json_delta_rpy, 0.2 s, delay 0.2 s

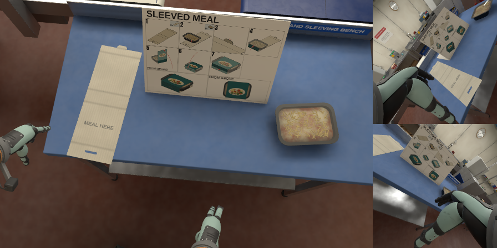R 485 -146 1109, 0 0 -100, 100 0 0, 81, tips 13 -10 103, 18 89 104, 3 90 105. L 483 322 1157, 0 0 -100, -100 0 0, 60, tips 13 11 103, 13 -88 104, 5 -36 64. Base. Camera 470 -92 1963, 26 12 -96, 43 -90 1

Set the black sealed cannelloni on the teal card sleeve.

{"right": {"grip": 0.76, "index": {"index_x": -1.2, "index_y": 0.0, "index_z": 0.0}, "middle": {"middle_x": 2.0, "middle_y": -24.6, "middle_z": -32.3}}, "left": {"grip": 0.75}}
